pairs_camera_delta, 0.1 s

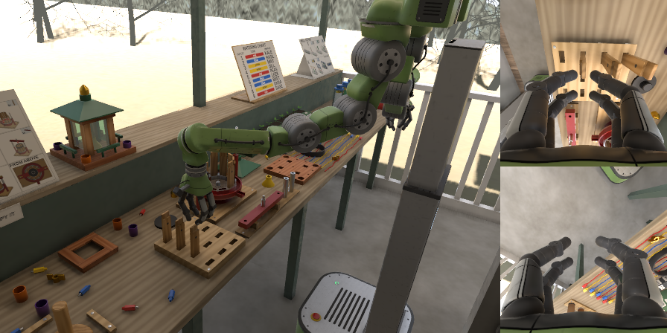R 742 -201 1797, -4 89 44, -98 4 -18, 35, tips 18 -26 147, 18 26 147, -18 26 147, -18 -26 147. L -161 151 1080, -5 90 44, -84 -28 47, 18, tips 18 17 147, 18 -17 146, -18 -17 147, -18 17 146. Base. Camera 785, 5 -90 -44

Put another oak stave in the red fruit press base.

R: position x=+0 y=+0 z=+0 grip=+1 thumb thumb_x=+0 thumb_y=-1 thumb_z=+0 index index_x=+0 index_y=+0 index_z=+0 middle middle_x=+0 middle_y=+0 middle_z=+0 ring ring_x=+0 ring_y=-1 ring_z=+0 | L: position x=+0 y=+6 z=+4 grip=-1 thumb thumb_x=+0 thumb_y=+0 thumb_z=+0 index index_x=+0 index_y=+0 index_z=+0 middle middle_x=+0 middle_y=+0 middle_z=+0 ring ring_x=+0 ring_y=+0 ring_z=+0 | base forward=+0 left=+0 turn_left=+0.0
